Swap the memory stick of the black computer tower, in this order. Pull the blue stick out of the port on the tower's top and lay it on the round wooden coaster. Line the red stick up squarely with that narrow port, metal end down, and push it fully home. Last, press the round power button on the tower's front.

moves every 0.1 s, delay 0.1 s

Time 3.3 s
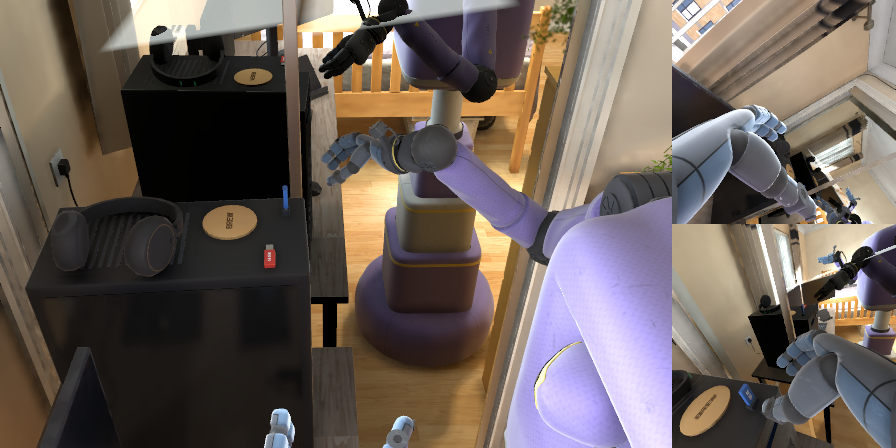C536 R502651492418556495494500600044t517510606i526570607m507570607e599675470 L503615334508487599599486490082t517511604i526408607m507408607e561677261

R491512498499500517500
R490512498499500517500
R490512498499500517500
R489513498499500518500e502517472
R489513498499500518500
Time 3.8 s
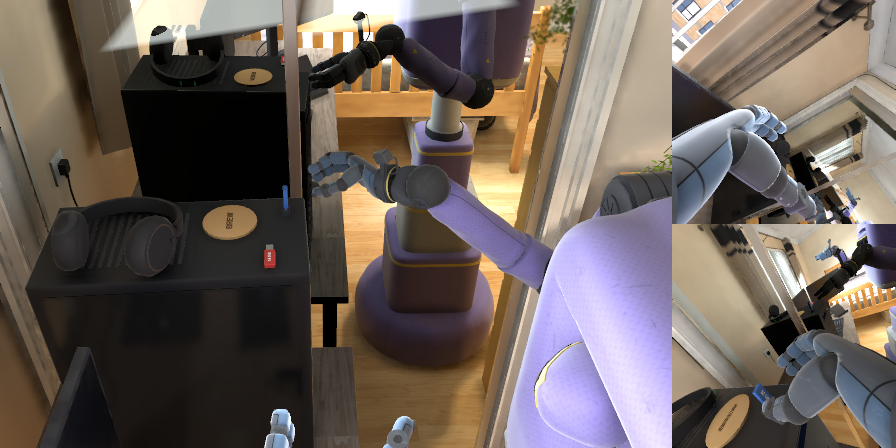C536 R496657492404528494493500600044t517510606i526570607m507570607e601686456 L503615334508487599599486490082t517511604i526408607m507408607e561677261

R489512498498500517500
R485511498498501516500
R481509497499501514500
R480506496500500510500
R484502497500500506500
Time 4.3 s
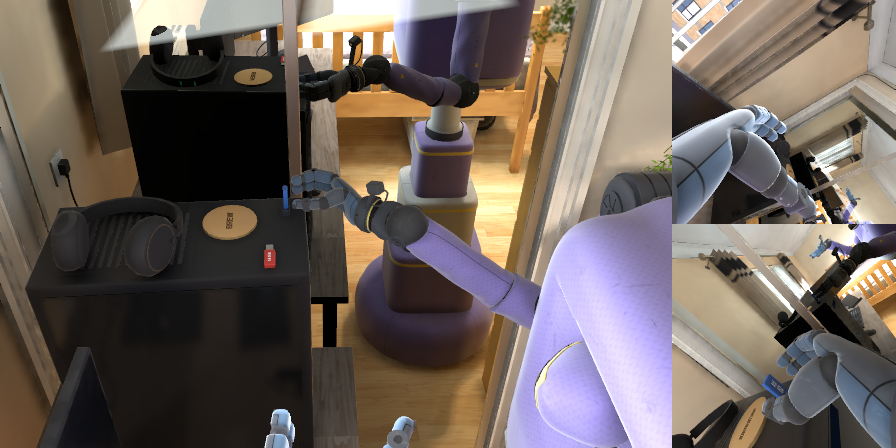C536 R487663491400502493493500600044t517510606i526570607m507570607e594692442 L503615334508487599599486490082t517511604i526408607m507408607e561677261

R492499499
hold
R502499500
hold
hold
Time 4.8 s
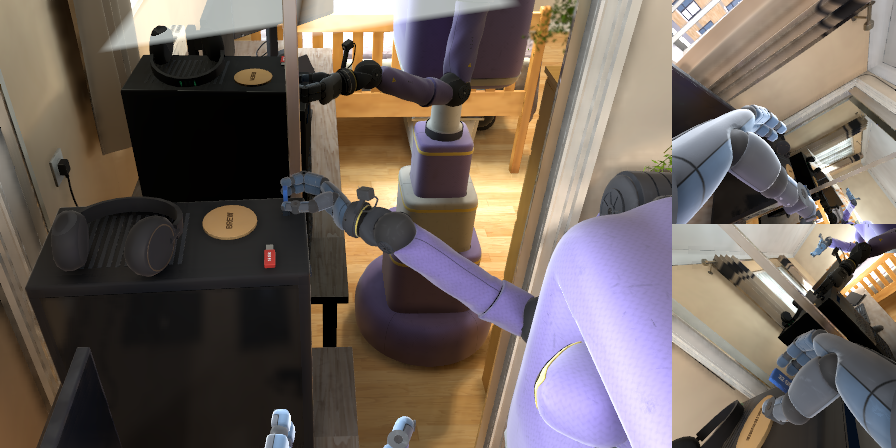C536 R484663491400500494494500600044t517510606i526570607m507570607e591692440 L503615334508487599599486490082t517511604i526408607m507408607e562677261

hold
hold
R502499500
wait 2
R501499500
hold
R502499500t500513500i500488500m500488500
R504500501
R504501502t500513500i500488500m500488500
R503500501t500508500m500495500
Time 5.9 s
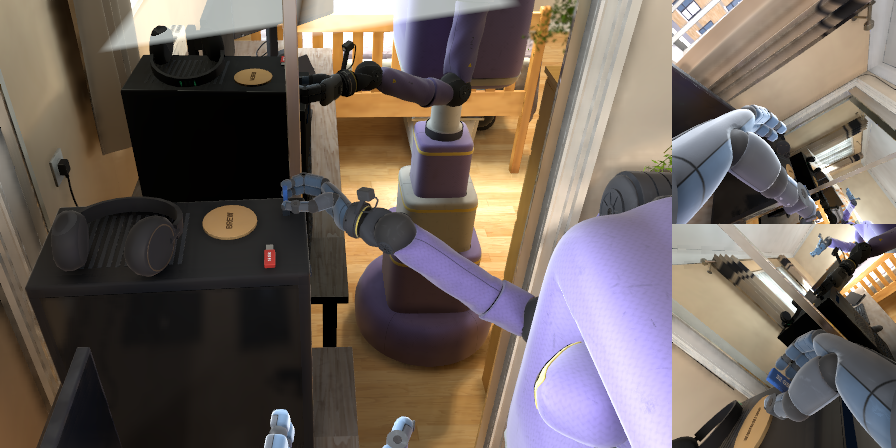C536 R485664492400500494494500600024t517520606i526560607m507560607e592692440 L503615334508487599599486490082t517511604i526408607m507408607e562677261

Rt500503499i500497499m500498499
Rt500502500i500495500m500495500
R501495499i500499500m500499500
R501489499t500504499i500497499m500499500
R501482499501499500500t501508498i500497498m500499499
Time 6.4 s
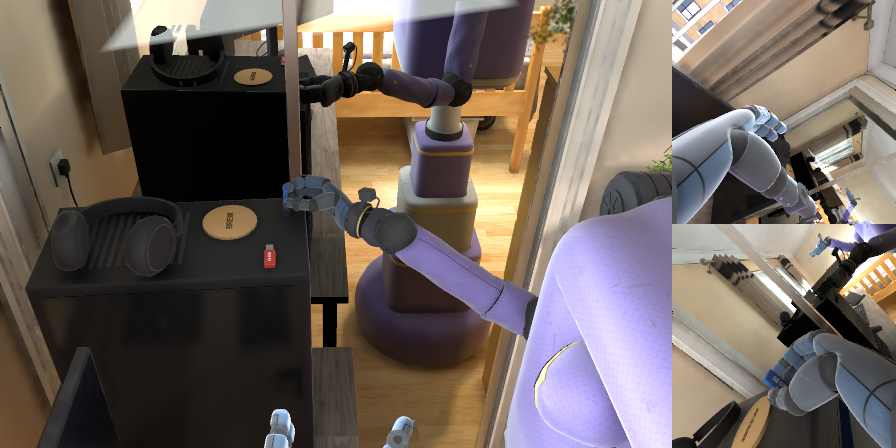C536 R485663492400500494494500600016t517524606i526555607m507555607e592692441 L503615334508487599599486490082t517511604i526408607m507408607e562677261

R500477499502498498500i500496498e500492521
R498479499505495496500t501507498i500494498m500497499e504488532
R496489499509492493500e509483538
R494496499511490491500e511479541
R493498498512489490500e510474542
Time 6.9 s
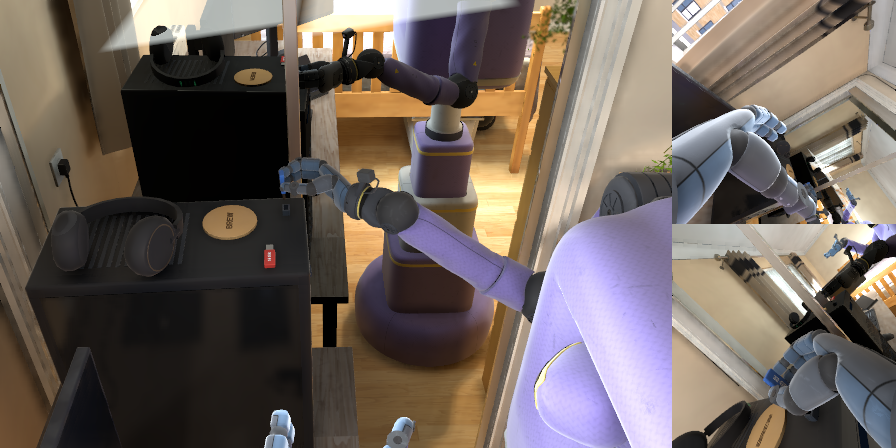C536 R483656491402511484482490598014t517526605i526555606m507555606e595685457 L503615334508487599599486490082t517511604i526408607m507408607e561677261

R493498498512488489500e508470542 L501499499
R493497498512489490500e506466540
R493497497512489490500e503463538
R493496497512489490500
R493497497512489490500
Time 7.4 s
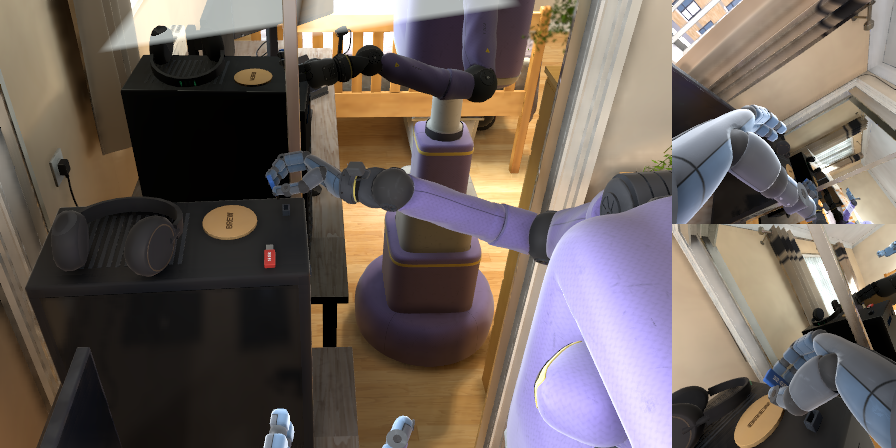C536 R478656489410533470461476589014t517526605i526555606m507555606e598667478 L503615334508487599599486490082t517511604i526408607m507408607e561677261

R492497496512489490500
R492496496512489490500
R492496496512489490500
R492496495512489490500
R492496495512489490500
